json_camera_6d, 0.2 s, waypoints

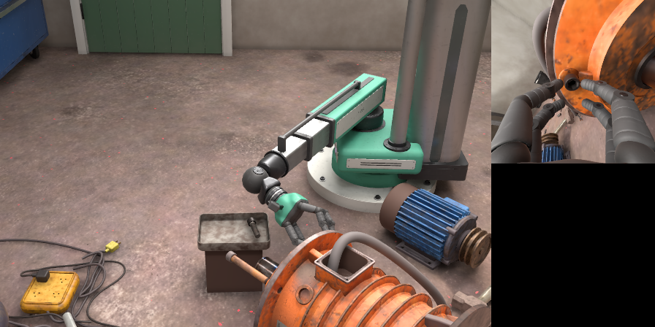R 191 185 1448, 67 57 -48, -55 81 20, 26, tips 19 -22 147, 18 20 145, -18 22 147, -18 -22 146. Camera 1184, -1 -86 -51
{"arm": {"position": [0.191, 0.185, 1.448], "rotation": [-0.505, -0.134, -0.852, -0.548, 0.813, 0.197], "gripper": 0.026, "thumb": [0.019, -0.022, 0.147], "index": [0.018, 0.020, 0.145], "middle": [-0.018, 0.022, 0.147], "ring": [-0.018, -0.022, 0.146]}}

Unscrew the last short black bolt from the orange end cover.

{"arm": {"position": [0.194, 0.177, 1.445], "rotation": [-0.701, 0.259, -0.664, -0.229, 0.800, 0.554], "gripper": 0.035, "thumb": [0.019, -0.022, 0.147], "index": [0.018, 0.029, 0.147], "middle": [-0.018, 0.022, 0.147], "ring": [-0.018, -0.021, 0.146]}}
